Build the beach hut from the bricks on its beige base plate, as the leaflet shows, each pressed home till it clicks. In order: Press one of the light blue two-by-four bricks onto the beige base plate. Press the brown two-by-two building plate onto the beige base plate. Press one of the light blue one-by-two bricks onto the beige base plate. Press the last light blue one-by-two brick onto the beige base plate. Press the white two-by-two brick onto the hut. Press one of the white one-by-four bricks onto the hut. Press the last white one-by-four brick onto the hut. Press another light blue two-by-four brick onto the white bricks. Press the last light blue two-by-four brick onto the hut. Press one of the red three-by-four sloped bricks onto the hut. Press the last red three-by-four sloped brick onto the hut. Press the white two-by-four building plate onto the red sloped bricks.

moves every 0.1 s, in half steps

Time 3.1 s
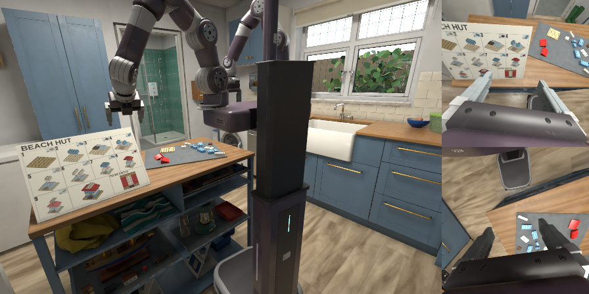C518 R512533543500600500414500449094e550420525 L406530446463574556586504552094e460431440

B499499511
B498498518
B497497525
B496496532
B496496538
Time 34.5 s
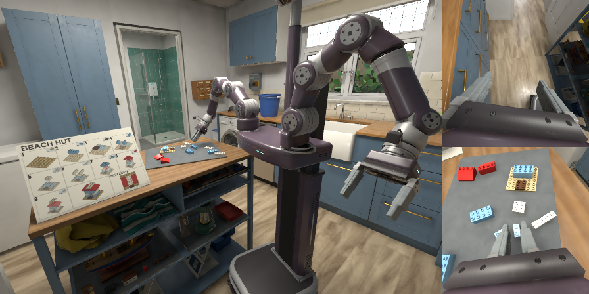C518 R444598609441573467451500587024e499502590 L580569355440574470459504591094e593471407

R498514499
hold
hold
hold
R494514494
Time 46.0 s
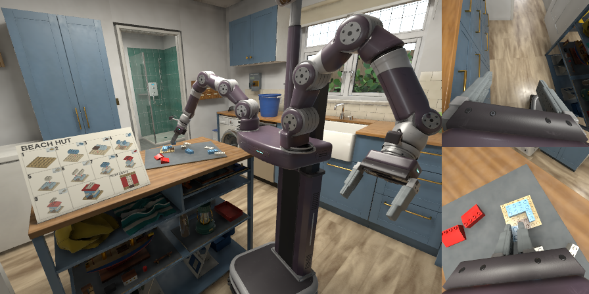C518 R409594593444583497494500600014e479493568 L580569355440574470459504591094e593471407

R452510487500472500500
R466516491500478500500
R481512496499488502500
hold
hold
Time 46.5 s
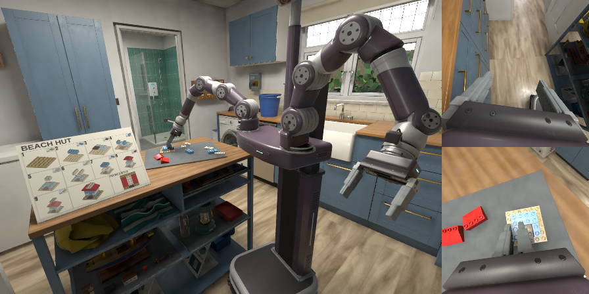C518 R403597591445583489480500598014e474501569 L580569355441574470459504591094e593471407

R501496498502500501500
hold
hold
R501504498
R501508498499498502500
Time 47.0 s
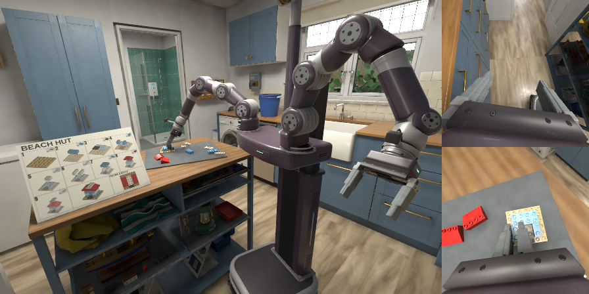C518 R403597591445583489480500598014e474500569 L580569355441574470459504591094e593471407

R501514498
R503518499
R500516500
R498512499
R499510497
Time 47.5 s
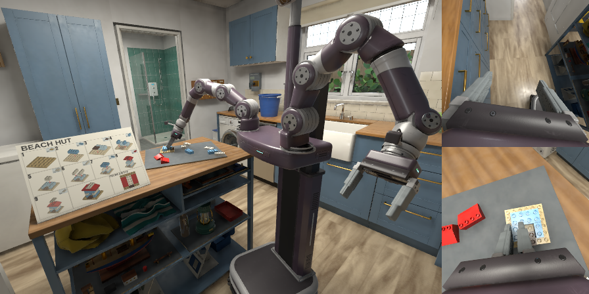C518 R402602591445582488479500598014e473504570 L580569355440574470459504591094e593471407

R501506498
R500504500
R500504500
R500508500
R501512498
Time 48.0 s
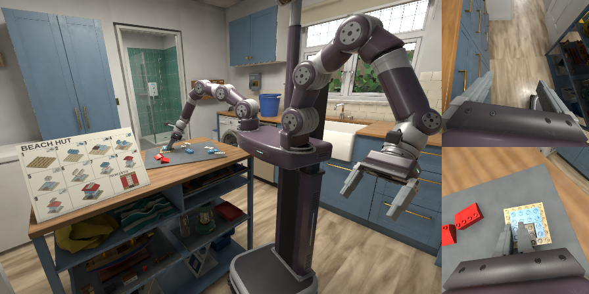C518 R402604591444582488479500598014e473506571 L580569355440574470459504591094e593471407

R501514498501500498500
R501518498
R502516497499500497500
hold
hold
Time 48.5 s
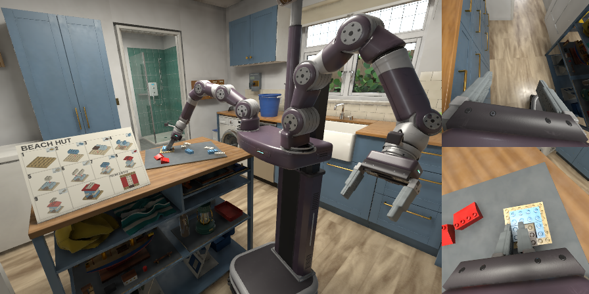C518 R402604591445583489480499598014e472506570 L580569355440574470459504591094e593471407

hold
R501508498
R500502500500500500510
R500500500500500500507
R500496500
R501482498
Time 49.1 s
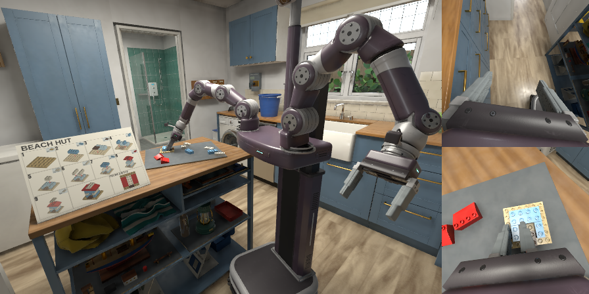C518 R402604591445583489480499598021e473506570 L580569355441574470459504591094e593471407

R506466501499500502512
R529464515498500503500
R554470530499502506511
R568482538498502508500
R574490540498502508504
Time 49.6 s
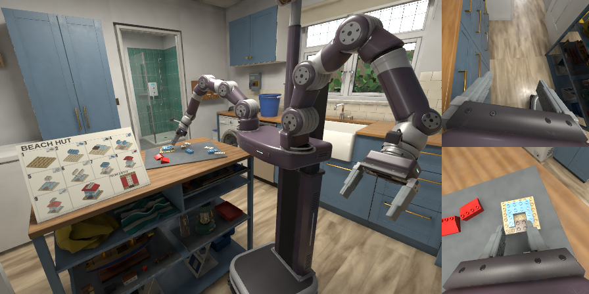C518 R412597596441580489481500598044e480498574 L580569355441574470459504591094e593471407

R572500539499504506500
R566506534499502506500
R549514527497502505500
R534520518498502503500
R515514509
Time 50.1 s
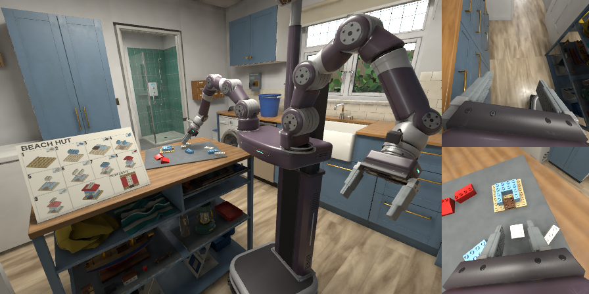C518 R428599605436576489483500599048e490499581 L580569355440574470459504591094e593471407

hold
hold
R499498497
hold
hold
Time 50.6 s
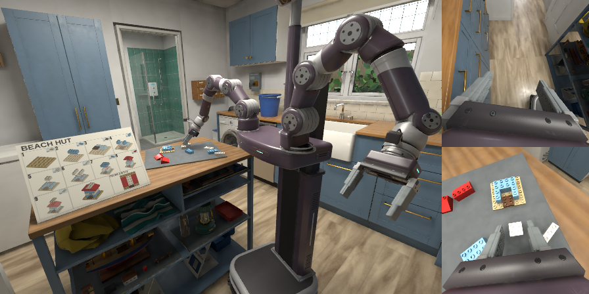C518 R428600605436576489483500599048e490499581 L580569355440574470459504591094e593471407

R493516496
R485532494
R485530494
R489522496
R494510499
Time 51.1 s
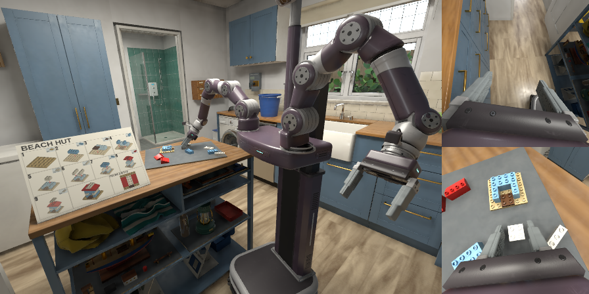C518 R425606604436576489483500599048e487505582 L580569355440574470459504591094e593471407

hold
hold
R501498498500500500471
hold
hold
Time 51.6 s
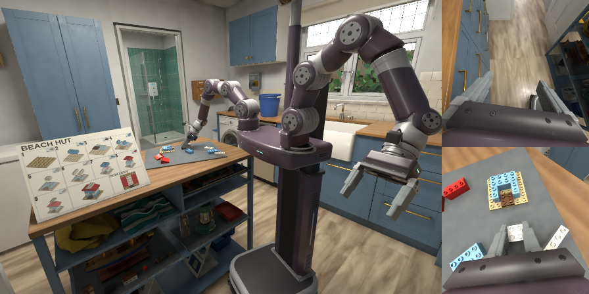C518 R425607604436576489483500599030e487505582 L580569355440574470459504591094e593471407

hold
R500492500
R500478500
R489462496
R468448488500498500500
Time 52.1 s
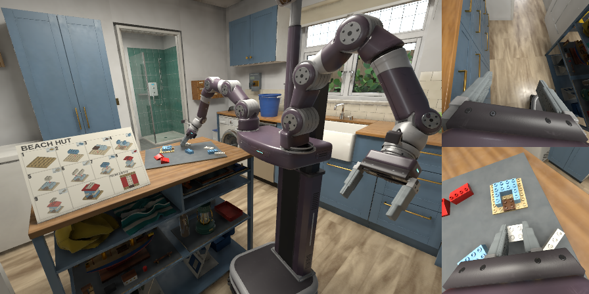C518 R423601603436576489483500599030e487502580 L580569355440574470459504591094e593471407

R443448482
R424464476500496500500
R416480473
R417494476
R431504480502498501500
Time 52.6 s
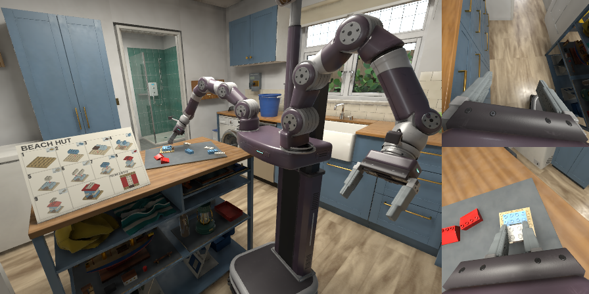C518 R402594597437577487480500598030e478501574 L580569355440574470459504591094e593471407

R455514485
R476516493
R492508498499500502500
hold
hold
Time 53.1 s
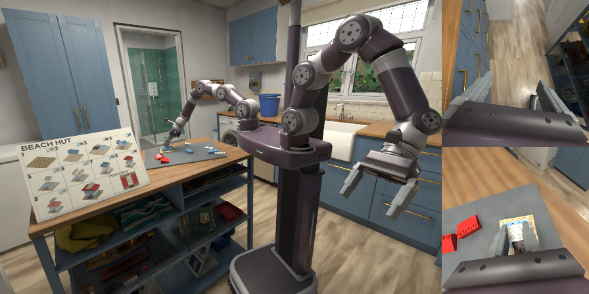C518 R397597596437576487480500598030e474506573 L580569355440574470459504591094e593471407

R494500499
R485502498
R481504496
R484502495
R492502498
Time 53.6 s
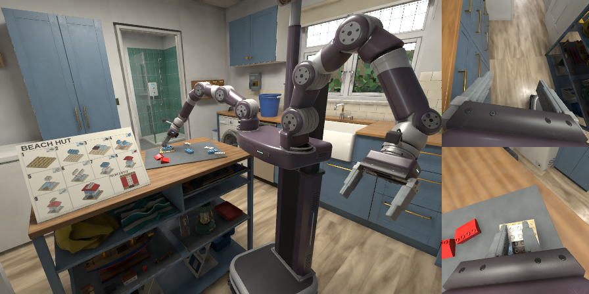C518 R394598595437576487479500598030e473508572 L580569355441574470459504591094e593471407

R496502500
hold
hold
hold
R503500499
hold
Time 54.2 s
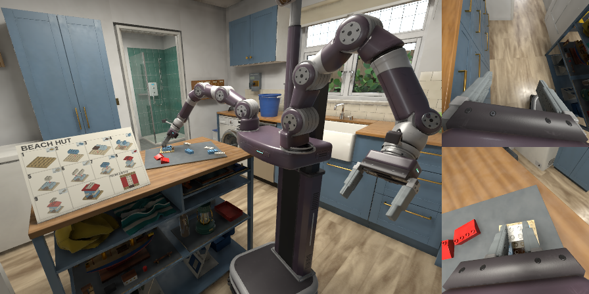C518 R393598595437576487480500598030e472509572 L580569355441574470459504591094e593471407

R502502501
R500504500
R501506498
R501510498501502498500
R503514499
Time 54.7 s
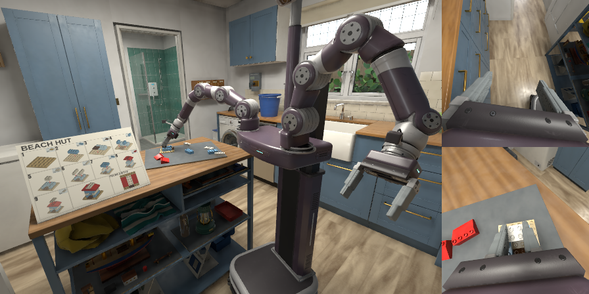C518 R393599595437576487480500598030e472510572 L580569355440574470459504591094e593471407

R504520498
R504526498499500497500
R502526497499500495500
hold
hold
hold
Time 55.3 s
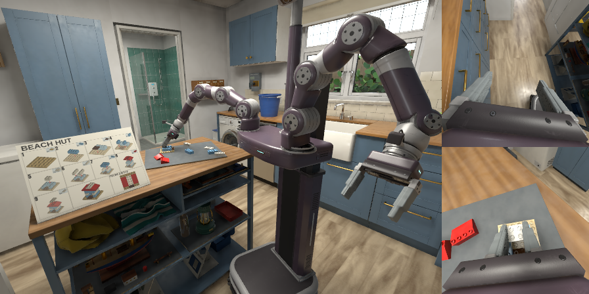C518 R393600595436576487480500598030e472511572 L581569355440574470459504591094e593471407

R503512499501500498500
R503502499500500500513
R500500500
hold
R503496499502500501500
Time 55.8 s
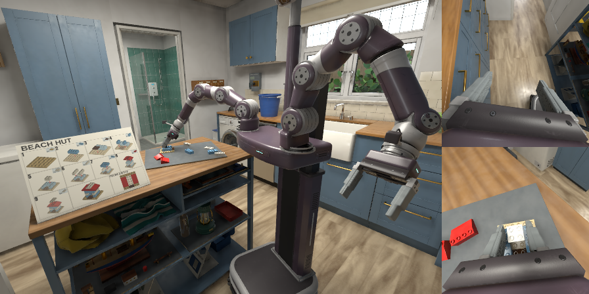C518 R393600595436576487480500598043e472511572 L580569355441574470459504591094e593471407

R504494498
R501476498
R503458499501502498504
R523462493501514494500
R545474483501526487503
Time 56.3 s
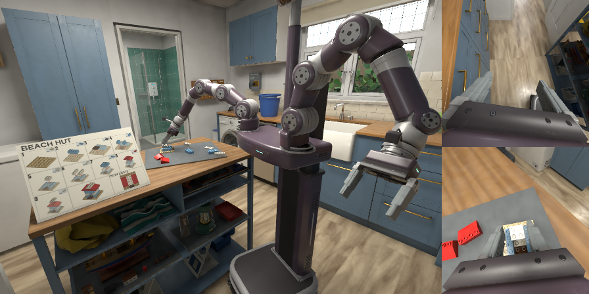C518 R396594595437577491485499599047e474503570 L580569355441574470459504591094e593471407

R557484478500532484500
R563490477500534484504
R564496478500532484500
R564498478500532484504
R566500479498534485500
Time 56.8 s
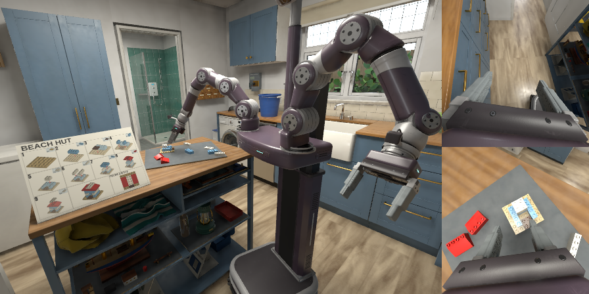C518 R412591589448585509516499599058e479489561 L580569355441574470459504591094e593471407

R567502477497534486504
R570502476497536486500
R571502475496534488504
R571502475496534491500
R573504476498536492505
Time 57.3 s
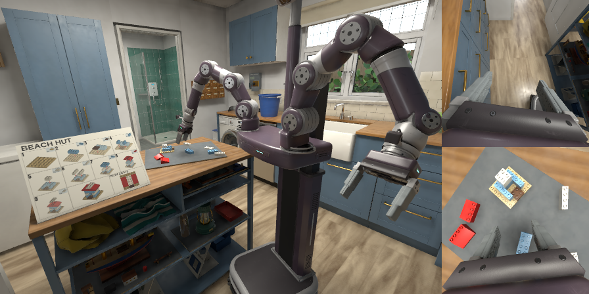C518 R430591583461590521547500588066e485481553 L580569355441575470459504591094e593471407

R573504476497536493500
R572504477496536495504
R574504477498538496500
R573506476499536497504
R573506476501536498500
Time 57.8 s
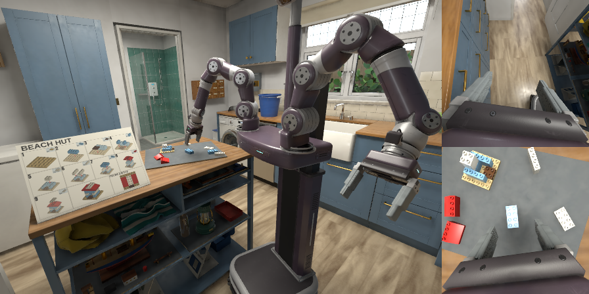C518 R449591576473591530574500567079e496479544 L580569355441575470459504591094e593471407

R573504476503536499500
R573506476504536500500
R573506476504536500500
R573506476506536501500e529500475
R570508476508536502500e516498477
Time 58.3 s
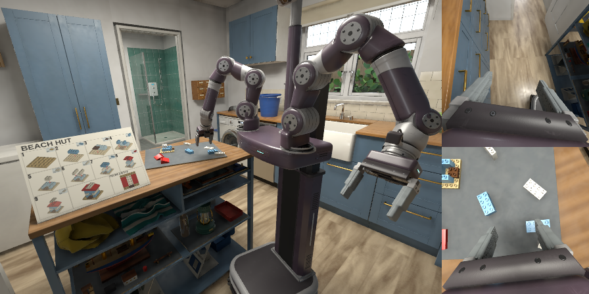C518 R469592569483589541592500538079e508479535 L580569355441574470459504591094e593471407

R567508477508536502500e508498479
R569510478509536501500e501500479
R569514478512536500500e487506478
R565518476512534500500e471512478 Le500500500
R552524480510530499500
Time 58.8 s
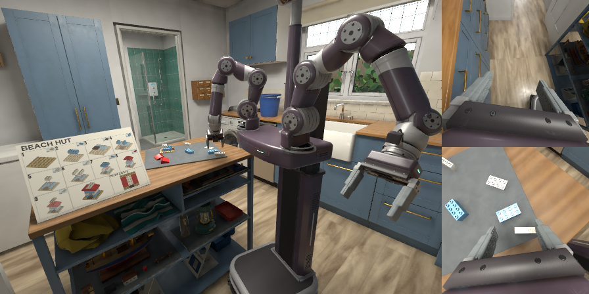C518 R487596562497585553600500506079e507480529 L580569355440574470459504591094e593471407

R538528488508524498500e480532483
R522520494505514499500e494524490 Le497506505
hold
hold
hold
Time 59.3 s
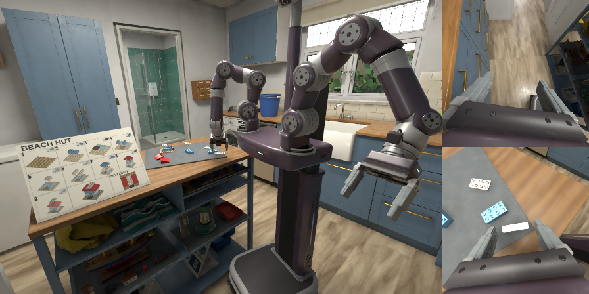C518 R493600560503582557600500494079e504485527 L580569355440574470459504591094e592472408

hold
hold
R497502501
R496502502
hold
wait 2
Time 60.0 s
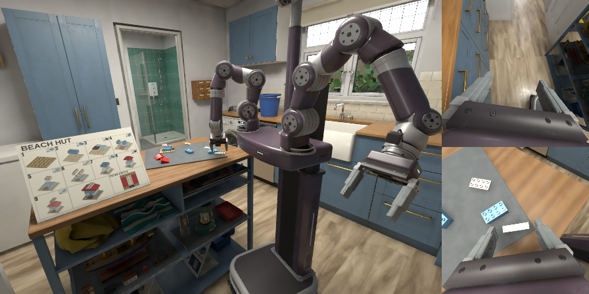C518 R492600560504582557600500494079e504485527 L580569355440574470459504591094e592472408

R499514509500502500500
R499526518
R499526518
R499520513
R499510506499500502500
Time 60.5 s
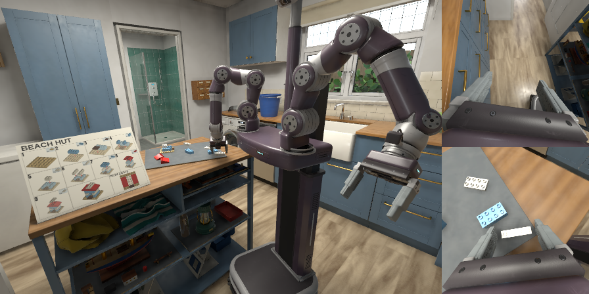C518 R492605564504582557600500493079e502490530 L580569355440574470459504591094e592472408

hold
hold
R500500500500500500472
hold
hold
